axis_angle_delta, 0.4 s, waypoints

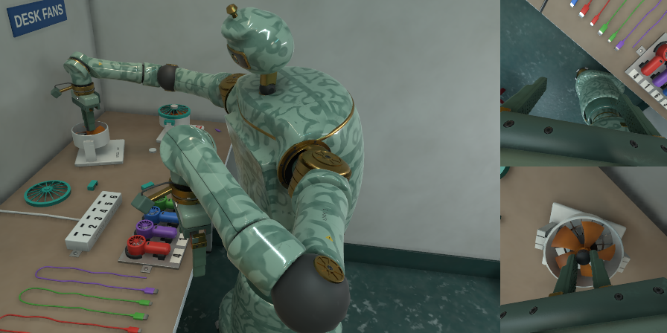R 553 -548 117, 0 0 -100, 42 -91 0, 21. L 368 235 205, 0 0 -100, 0 -100 0, 110. Base. Camera 479 758 707, -33 -79 -51, -94 35 7

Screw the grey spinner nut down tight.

right position: 0.1 0.1 -0.2; rotation: 0.01 0.00 -1.00 34.7; gripper: 3.6
left position: 0.0 0.0 0.0
base: 0.0 0.0 0.0
